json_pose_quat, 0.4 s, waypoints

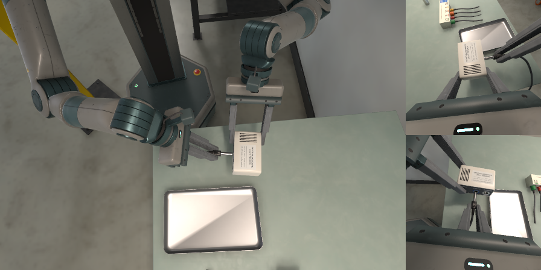R 671 127 113, 17 56 -81, 96 -29 0, 14. L 655 227 116, 54 -17 -82, -30 -95 0, 70. Camera 852 91 751, -35 3 -94, 23 97 -5
{"right": {"position": [0.671, 0.127, 0.113], "rotation": [0.182, -0.765, -0.566, -0.246], "gripper": 0.014}, "left": {"position": [0.655, 0.227, 0.116], "rotation": [0.046, 0.943, -0.145, 0.295], "gripper": 0.070}}

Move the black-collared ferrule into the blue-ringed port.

{"right": {"position": [0.676, 0.141, 0.114], "rotation": [0.180, -0.770, -0.563, -0.242], "gripper": 0.000}, "left": {"position": [0.656, 0.227, 0.118], "rotation": [0.046, 0.944, -0.145, 0.294], "gripper": 0.059}}
